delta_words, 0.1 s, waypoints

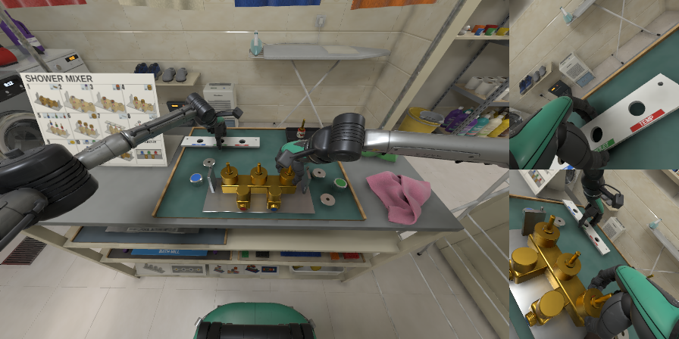R 96 368 318, 0 100 -1, -41 0 91, 40, tips 9 20 124, 25 74 125, 8 76 125, -10 40 61, -21 40 55. L -135 425 549, 0 100 0, -1 0 -100, 53, tips 15 -11 125, 24 -79 126, 6 -79 126, -10 -43 56, -22 -42 51. Base. Head 1 39. Camera 450, 0 74 68, 100 0 0

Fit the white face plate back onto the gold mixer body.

R right 3 away 1 cw 10 tipright 1 close 14t510532490i496484496m498481494r500500498l500500499 L right 0 cw 1 close 14t501479497i498511498m500512497r500500500l501501501 B500500499 E502500
